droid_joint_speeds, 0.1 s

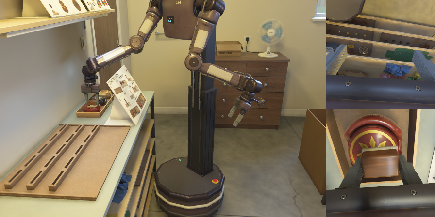R joints 41 -8 41 41 60 -54 50, 543 -335 76, 0 -1 -100, -72 70 -1, 55. L joints 25 -6 137 94 -50 -103 -124, 86 413 69, 35 -29 -89, 64 77 0, 110. Torso joints 944. Base. Camera 1257 1259 696, -59 -72 -37, -77 64 -2

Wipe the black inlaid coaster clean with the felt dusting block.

[0.02, 0.17, 0.06, -0.07, -0.07, -0.06, -0.06, 0.59, 0.00, -0.01, -0.01, 0.00, 0.00, 0.01, 0.01, 0.00, 0.000, 0.000, 0.000, 0.00]
